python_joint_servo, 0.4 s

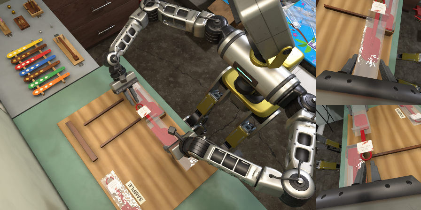R joints 79 67 -90 90 -48 69 -83, 442 -250 79, -4 71 -70, 100 5 0, 14. L joints 100 32 -108 104 -73 48 -23, 430 5 94, 3 -50 -87, -100 -5 0, 62. Torso joints 351. Base. Camera 713 214 1065, -31 -35 -88, -80 60 4
right.servo_j([1.377, 1.173, -1.573, 1.566, -0.845, 1.197, -1.454])
right.gripper.move(0.014)
left.servo_j([1.740, 0.560, -1.882, 1.812, -1.280, 0.834, -0.405])
left.gripper.move(0.062)
torso.move(0.351)
base.move(0.000, 0.000, 0.000)

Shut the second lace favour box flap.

right.servo_j([1.376, 1.152, -1.572, 1.617, -0.868, 1.149, -1.395])
left.gripper.move(0.058)
